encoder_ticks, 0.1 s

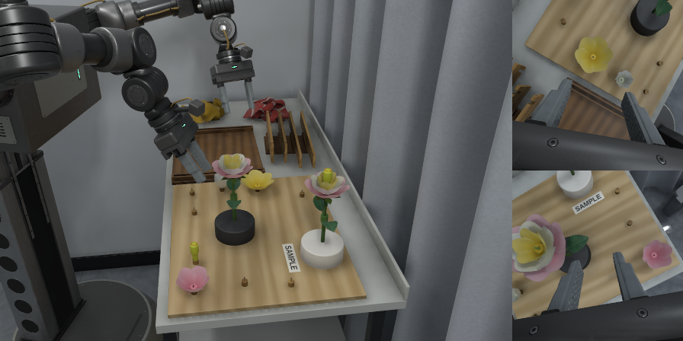R joints 120 30 -115 120 -67 -12 -4, 561 -203 240, 49 2 -87, 4 -100 0, 38. L joints 102 39 -90 111 -69 2 -68, 555 157 237, 27 -36 -89, -80 -60 0, 62. Torso joints 758. Camera 861 -1044 766, -18 84 -51, 98 21 -1
3415,2388,743,3417,1285,1917,1999,38,3209,2488,1027,3310,1269,2073,1276,62,758

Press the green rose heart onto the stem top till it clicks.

3357,2415,700,3436,1319,1848,1978,35,3210,2488,1027,3312,1268,2073,1278,62,757
